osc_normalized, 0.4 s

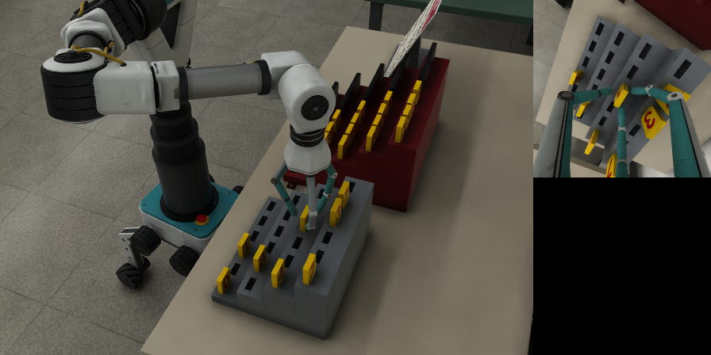R 609 -276 923, 0 0 -100, 99 15 0, 40, tips 0 -27 200, 23 13 199, -23 13 199. Base. Camera 985 -941 1772, -41 59 -70, 85 53 -5

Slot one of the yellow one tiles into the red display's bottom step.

[-0.002, 0.000, -0.001, 0.000, 0.000, 0.000, 0.60, 0.000, 0.019, 0.013, -0.029, -0.012, 0.004, 0.029, -0.012, 0.004, 0.000, 0.000, 0.000]
